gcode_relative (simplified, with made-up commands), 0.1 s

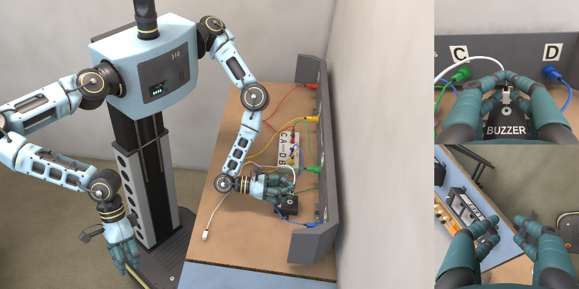R 414 -417 178, 38 -18 -91, -90 16 -41, 22, tips 19 -19 131, 19 19 131, -19 19 131, -19 -19 131. L 528 146 91, 82 57 0, 57 -82 -3, 0, tips 19 2 131, 19 -7 132, -19 -12 131, -19 11 130. Base. Camera 973 -634 1062, -53 53 -66, 71 70 -2

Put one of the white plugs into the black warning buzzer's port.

T1 G91 G1 X0.0 Y0.0 Z0.0 A0.0 B0.0 C0.0 S22.1
T2 G91 G1 X0.3 Y0.1 Z-3.4
